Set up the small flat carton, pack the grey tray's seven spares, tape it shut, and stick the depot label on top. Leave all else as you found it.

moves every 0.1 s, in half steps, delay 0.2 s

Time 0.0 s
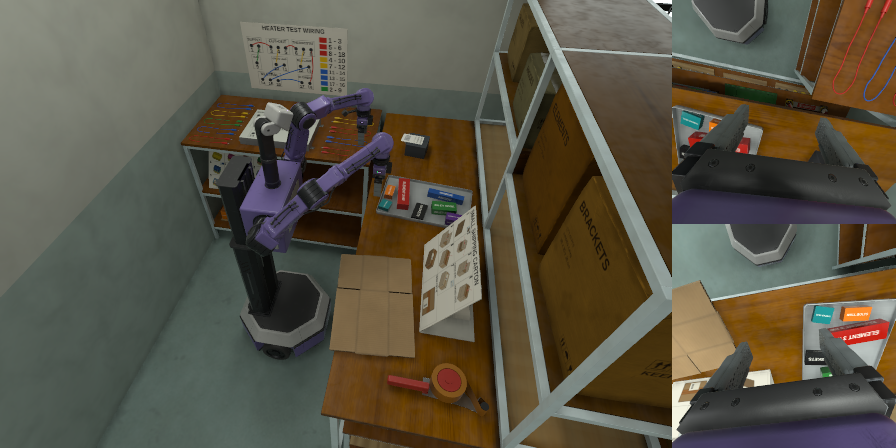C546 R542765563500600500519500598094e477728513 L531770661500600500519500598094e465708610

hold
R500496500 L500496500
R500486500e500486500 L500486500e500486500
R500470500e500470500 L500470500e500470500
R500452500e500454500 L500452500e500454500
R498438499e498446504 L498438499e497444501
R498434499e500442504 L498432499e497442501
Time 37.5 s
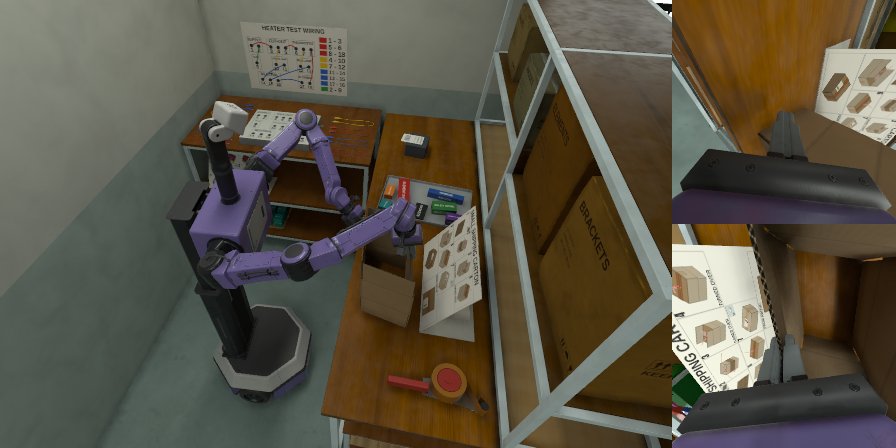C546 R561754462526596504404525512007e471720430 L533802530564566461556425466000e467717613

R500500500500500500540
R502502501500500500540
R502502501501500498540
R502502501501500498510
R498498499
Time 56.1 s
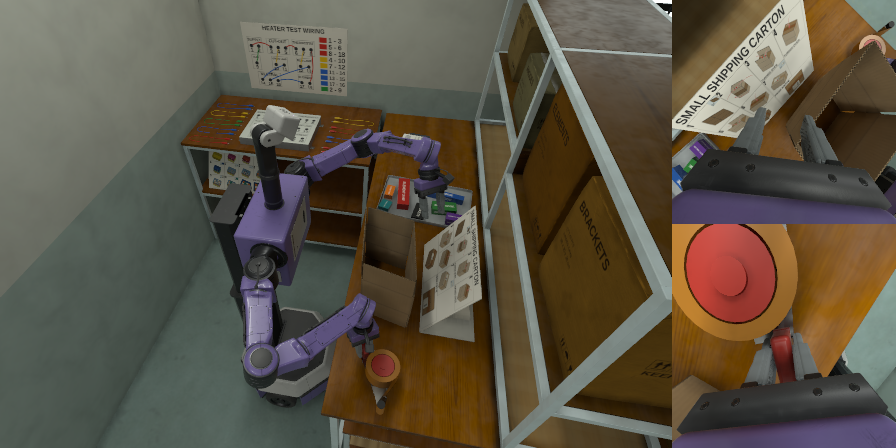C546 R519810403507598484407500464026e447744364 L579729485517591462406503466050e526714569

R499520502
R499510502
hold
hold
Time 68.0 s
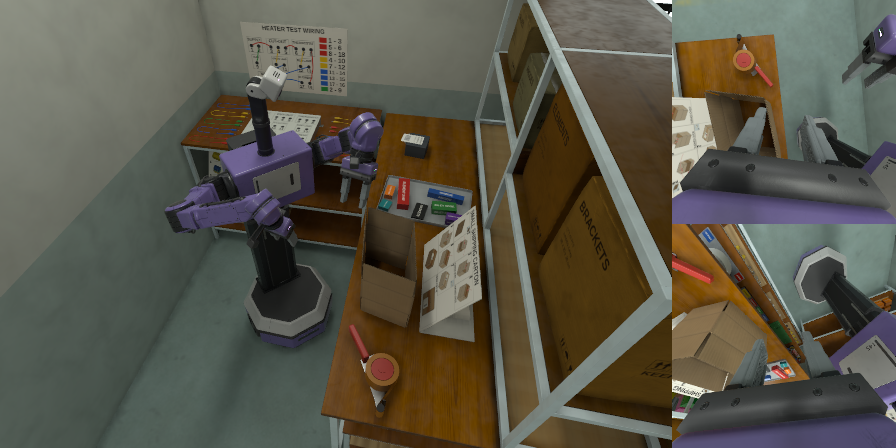C546 R459729461517594529411502546050e378713471 L511696467483591461411504546050e513698554

R496502494 L497502492 B500499509
B512499519
R502502494 L503504493 B524500537
L511504496 B535501557
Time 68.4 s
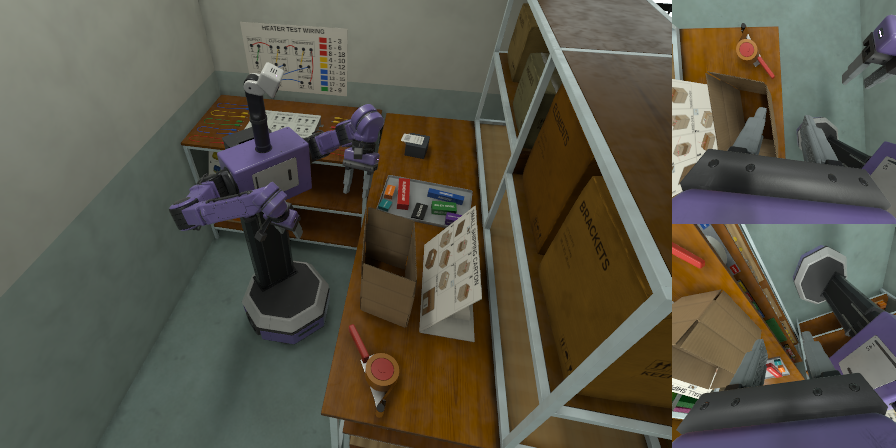C546 R461729467516594530409502542050e381713473 L513696475485591460409504542050e511698562

R516504498 L518506499 B543502570
L518504503 B547503574
B546503573
R499498502 B541503566
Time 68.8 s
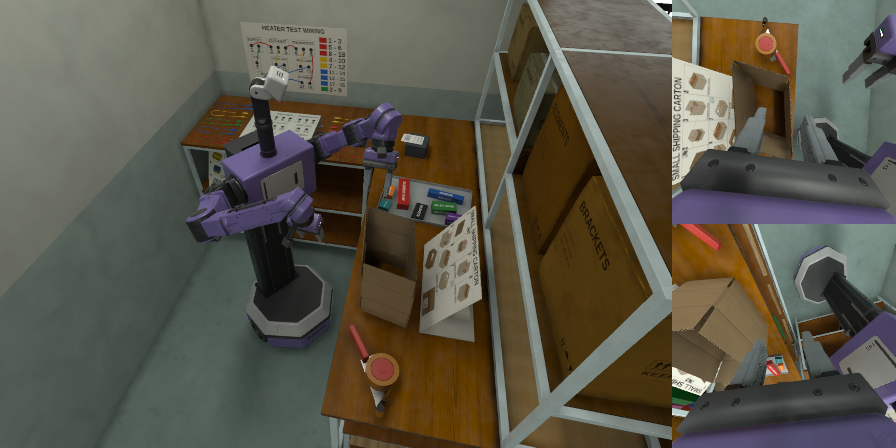C546 R483729463513594532405502531050e403713459 L533696477491591459405504530050e521698563

B532502552
R492496503 B521501534
L490496502
R488496502 L487496499
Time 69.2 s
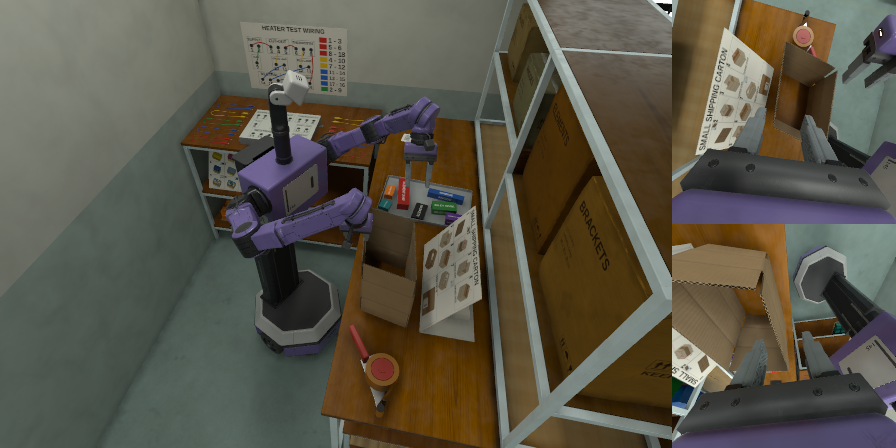C546 R517729463506594534401501513050e436713446 L563697486497591458401503513050e535698569

hold
hold
hold
hold
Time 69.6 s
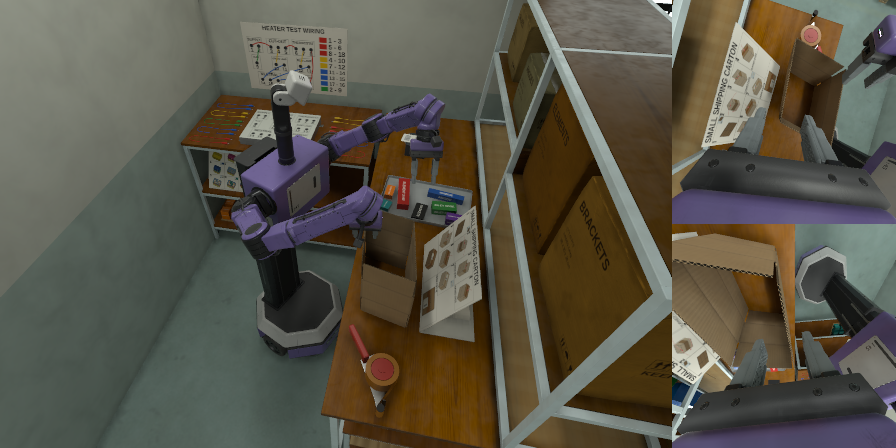C546 R520729464505594534401502511050e441713444 L566697488499591458401503510050e536698570

hold
hold
hold
hold
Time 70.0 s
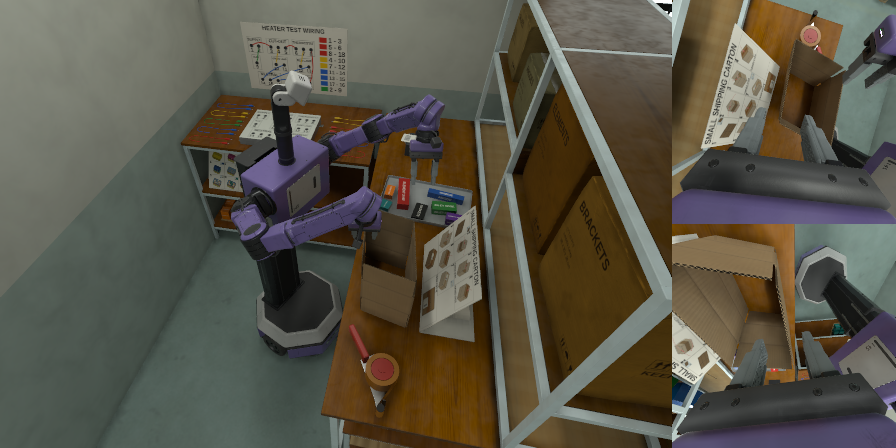C546 R520729464505594534401502511050e441713444 L566697488499591458401503511050e536698570

hold
hold
hold
R500502500 L497516501501500503500
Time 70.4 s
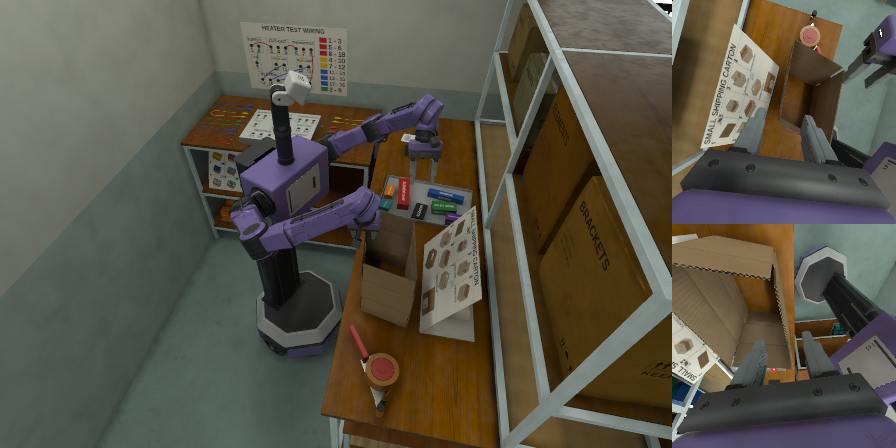C546 R520729464506594534401502511050e441713444 L566697488499591458401503511050e536698570

R498506499 L496536500505500504500
R500518496 L494576499509502508500
R501528494500502500500 L494612498512504512500
R500538489 L497638497510504511500
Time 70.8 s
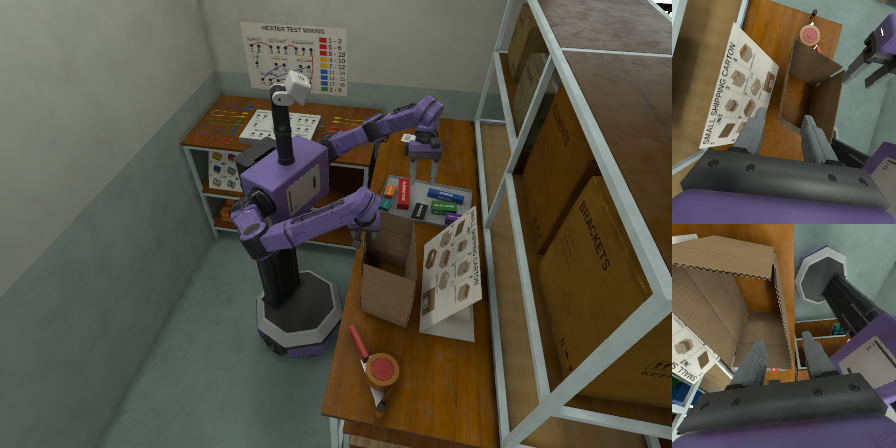C546 R520729464506594534401502511050e441713444 L565698488498591459401503511050e537699571

R500540489 L501652494e573568549
R498542488 L504654491498502499500e571574557
R498540490500502500500 L505646485492500492500e562576553
R499532493 L505620485490500489500
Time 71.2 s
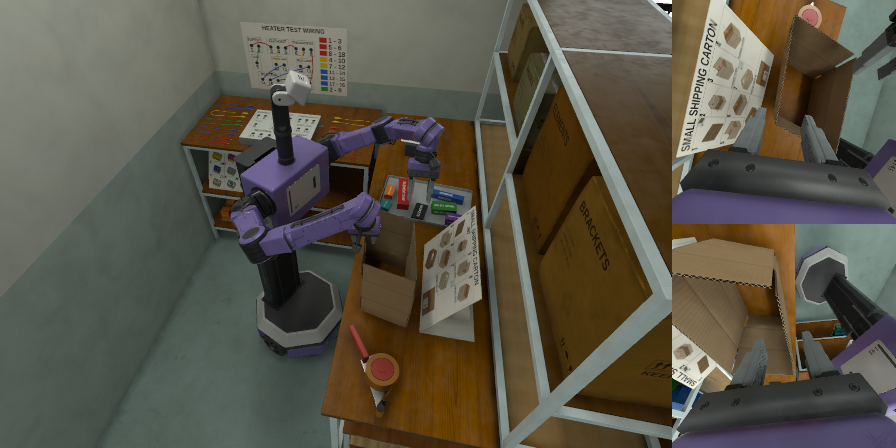C546 R520734462506594534401502512050e439715442 L565717487493593464401497512050e547706577

R500522496 L503588488489500491500
L501550494
L499524497
hold
